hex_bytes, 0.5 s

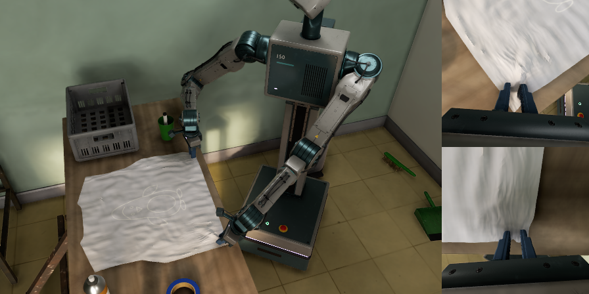R -125 1285 1348, 0 100 0, -39 0 92, 17. L 5 1282 886, -47 86 19, 37 0 93, 18. Camera 1298, 0 68 74, 100 0 0

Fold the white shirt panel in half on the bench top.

8017CA801800800800E5B8148188128097F57FDE4D
